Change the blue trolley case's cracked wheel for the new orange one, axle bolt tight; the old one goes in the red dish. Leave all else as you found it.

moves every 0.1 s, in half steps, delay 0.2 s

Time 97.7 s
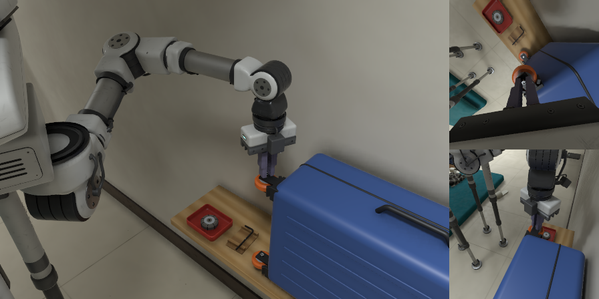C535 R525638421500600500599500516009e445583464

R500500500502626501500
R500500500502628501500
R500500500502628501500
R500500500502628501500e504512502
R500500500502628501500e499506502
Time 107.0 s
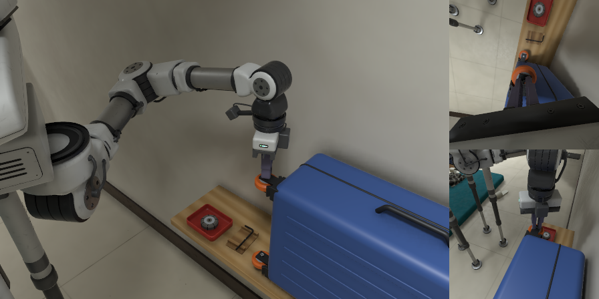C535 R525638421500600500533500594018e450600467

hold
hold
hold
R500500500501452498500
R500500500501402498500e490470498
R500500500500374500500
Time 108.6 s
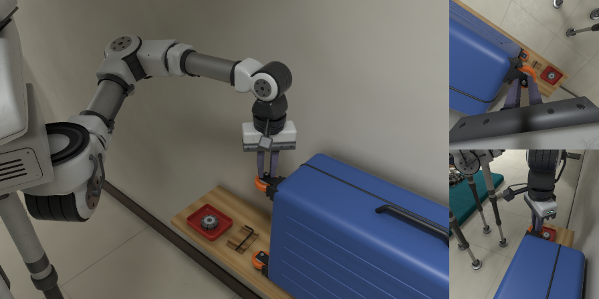C535 R525639421500600500404500474016e445582463

R500500500498372499500e500500500
R500500500498374499500e502516505
R500500500498374499500
R500500500498372499500e502504501
R500500500500372500500e500496500
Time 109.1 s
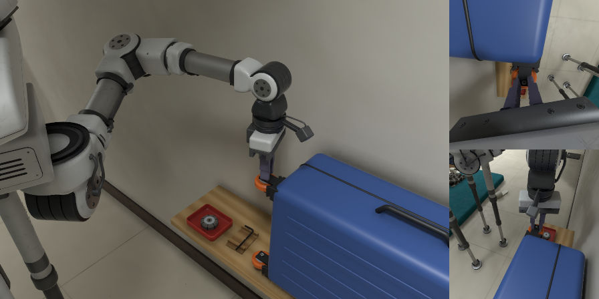C535 R525638421500600500480500402016e445582463

R500500500498372499500e503510504
R500500500498372499500e500500500
R500500500498372499500e498498499
R500500500500372500500e501498498
R500500500500372500500e499502502
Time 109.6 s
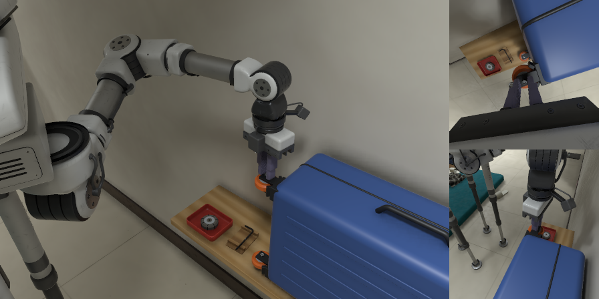C535 R525638421500600500578500438016e445582463

R500500500498372499500e502504501
R500500500498372499500
R500500500498380499484e493472490
R500498500500418500500
R500500500500462500500
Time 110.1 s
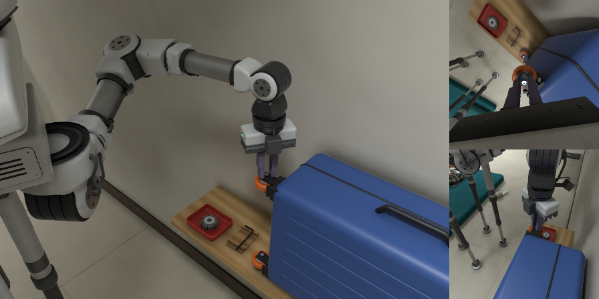C535 R525639421500600500591500542016e445579462

hold
hold
hold
hold
hold
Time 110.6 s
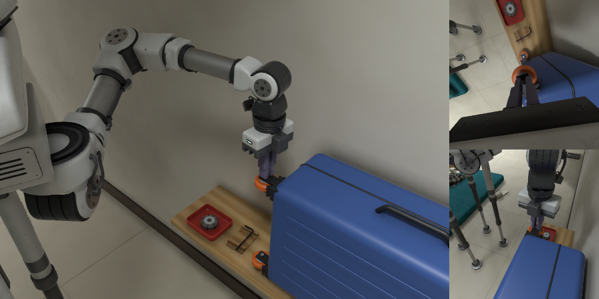C535 R525638421500600500577500564009e445578462

R500500500500550500500
R500500500502598501500
R500500500502626501500e510548516
R500500500502626501500
R500500500500628500500
R500500500502628501500
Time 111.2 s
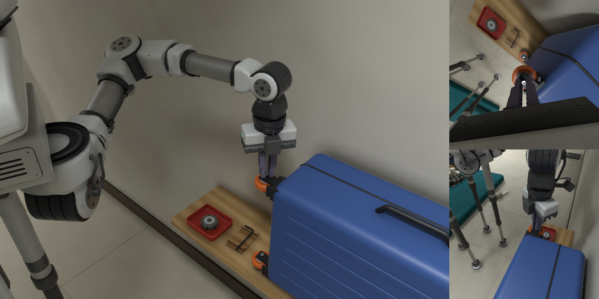C535 R525639421500600500600500494009e446585464

R498500499502628501500
R498500499502626501500e509544509
R498500499502628501500e505518503
R498500499501628503500e502504501
R498500499501628503500
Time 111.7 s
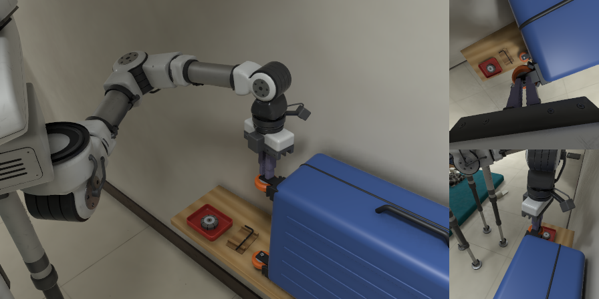C535 R525639421501600500540500408009e448594466

R498500499501628503500e501494498
R498500499502628501500
R497500501502626501500
R499500502502628501500e501496498
R499500502502628501500
